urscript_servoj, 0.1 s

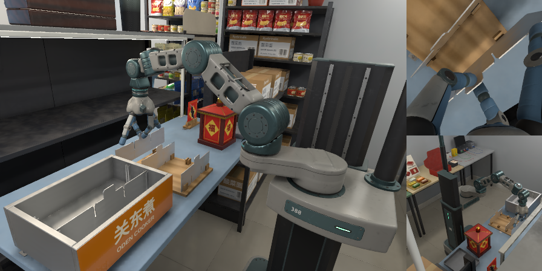R joints 69 23 48 62 0 70 -8, 105 -655 137, 0 0 -100, 11 -99 0, 0, tips 0 -7 156, 110 0 149, 0 6 157, -110 0 149. Torso joints 581. Base. Camera 762 57 521, -78 -50 -37, -55 83 5
servoj([1.2042, 0.3972, 0.8368, 1.0791, -0.0059, 1.2289, -0.1357])
rq_move(255)
set_thumb([0.000, -0.007, 0.156])
set_index([0.110, 0.000, 0.149])
set_middle([0.000, 0.006, 0.157])
set_ring([-0.110, 0.000, 0.149])
set_torso([0.581])
set_base([0.000, 0.000, 0.0000])

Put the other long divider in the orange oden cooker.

servoj([1.2206, 0.3662, 0.7764, 0.9966, -0.0106, 1.3732, -0.1164])
rq_move(254)
set_thumb([0.000, 0.019, 0.136])
set_index([0.105, 0.000, 0.153])
set_middle([0.000, -0.033, 0.122])
set_ring([-0.104, 0.000, 0.153])
set_base([0.000, 0.000, 0.0001])
